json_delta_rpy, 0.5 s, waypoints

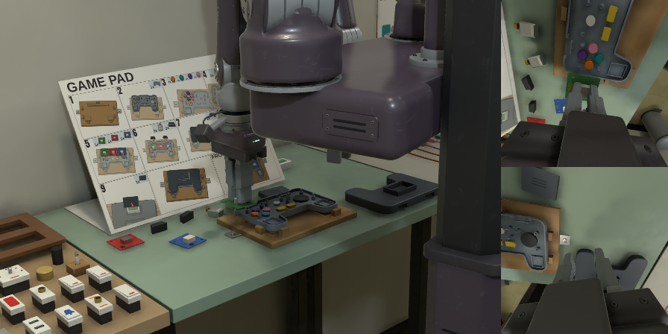R 267 -258 89, 0 2 -100, 11 -99 -2, 34. L 317 -7 75, 0 1 -100, -98 20 0, 13. Base. Camera -493 962 546, 60 -74 -32, -78 -62 -4

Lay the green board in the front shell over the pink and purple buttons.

{"right": {"position": {"x": -2.8, "y": -46.9, "z": -8.0}, "rotation": {"roll": -0.9, "pitch": 0.3, "yaw": 4.7}}, "left": {"position": {"x": -14.4, "y": -43.9, "z": -6.4}, "rotation": {"roll": -0.9, "pitch": 0.2, "yaw": -0.8}, "grip": 0.09}}
